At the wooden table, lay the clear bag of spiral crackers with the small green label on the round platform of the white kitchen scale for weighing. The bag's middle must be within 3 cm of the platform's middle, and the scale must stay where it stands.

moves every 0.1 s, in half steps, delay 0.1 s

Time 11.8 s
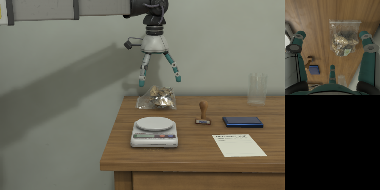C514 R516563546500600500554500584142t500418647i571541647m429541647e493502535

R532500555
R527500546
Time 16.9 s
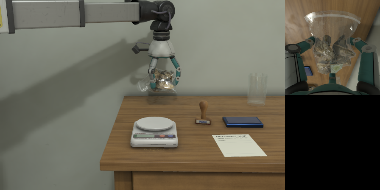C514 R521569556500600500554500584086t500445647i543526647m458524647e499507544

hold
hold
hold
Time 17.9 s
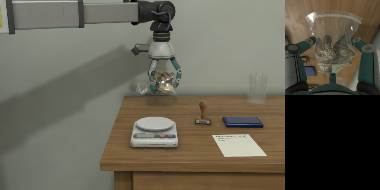C514 R521569543500600500554500584086t500445647i543526647m459524647e497508530

R491500391
R491500391
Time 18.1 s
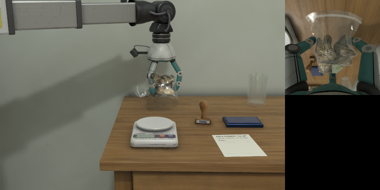C514 R520569532500600501554500584086t500445647i543526647m459524647e496508519

R493500392
R493500392
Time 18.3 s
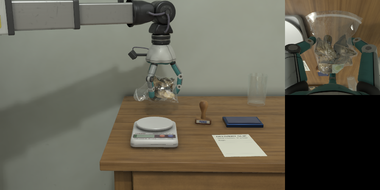C514 R519569520500600501554500584086t500445647i543526647m459524647e495508509

R491500394
R491500399
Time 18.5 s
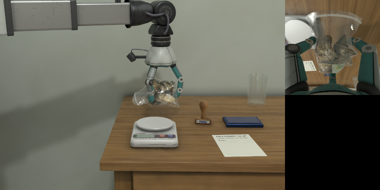C514 R518569508500600501554500584086t500445647i543526647m459524647e493508498

R493500408
R496500428
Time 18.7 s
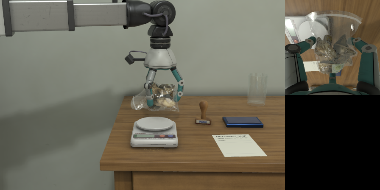C514 R517569497500600501554500584086t500445647i543526647m459524647e492508490

R498500448
R498500472
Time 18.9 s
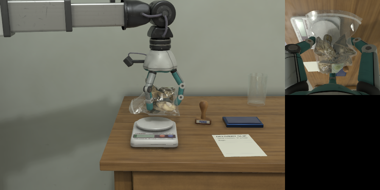C514 R517569490500600501554500584086t500445647i543526647m459524647e492508485

hold
hold
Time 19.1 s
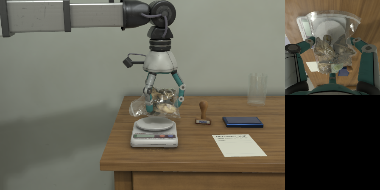C514 R516569488500600500554500584086t500445647i543526647m459524647e492508484

hold
hold
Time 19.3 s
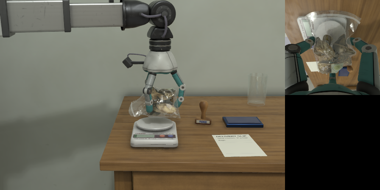C514 R516569488500600500554500584086t500445647i543526647m459524647e492508484

hold
hold
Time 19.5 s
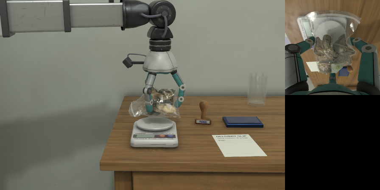C514 R516569488500600500554500584086t500445647i543526647m459524647e492508484

R500504500
R500514500e497516500
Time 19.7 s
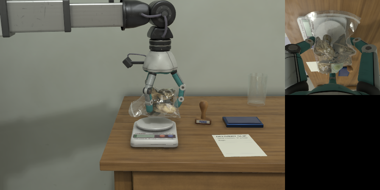C514 R516569488500600500554500584086t500445647i543526647m459524647e492508484

R500528500e497528500
R500534500e497534500
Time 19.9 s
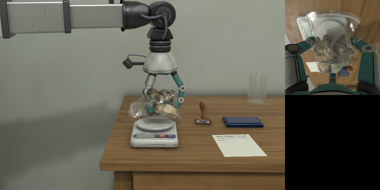C514 R516571488500600500554500584086t500445647i543526647m459524647e492511484

R500530500e497530500
hold
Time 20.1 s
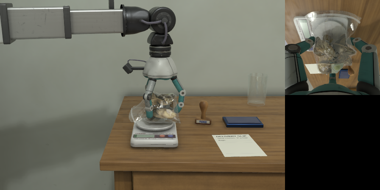C514 R516575488500600500554500584086t500445647i543526647m459524647e492514484

hold
hold
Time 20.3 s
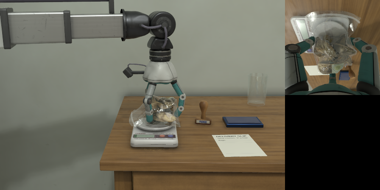C514 R516576488500600500554500584086t500445647i543526647m459524647e492514484

Rm501499500
Rt500497501i503501501m496502501
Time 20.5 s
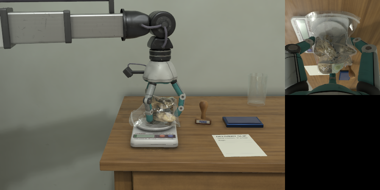C514 R516576488500600500554500584086t500445647i543526647m459524647e492514484

Rt500485502i515508502m483509502
Rt500476501i524513501m476513501
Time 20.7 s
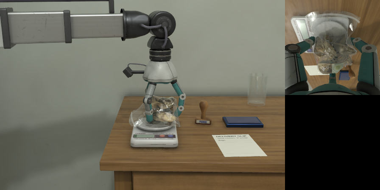C514 R516576488500600500554500584090t500443647i544527648m457525648e492514484

Rt500478499i525513498m476514499
Rm484509497
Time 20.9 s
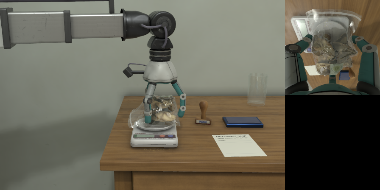C514 R516576488500600500554500584125t500427649i560535649m441534649e492514484

Rt500494498i507504498
Rt500498499
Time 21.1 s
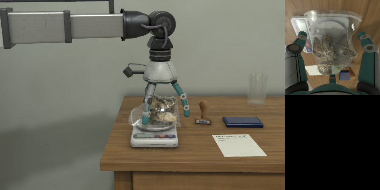C514 R516576488500600500554500584142t500419647i570540647m431540647e492514484

hold
hold
